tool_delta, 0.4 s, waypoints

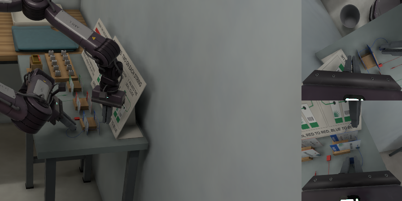R -164 1021 1540, 69 71 14, 19 0 -98, 13. L -42 982 1542, 1 100 -1, -96 1 27, 3. Base. Camera 1050, 6 50 87, 99 -12 0

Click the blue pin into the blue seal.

R495533485509500491487 L535495515500500592502 B500500500
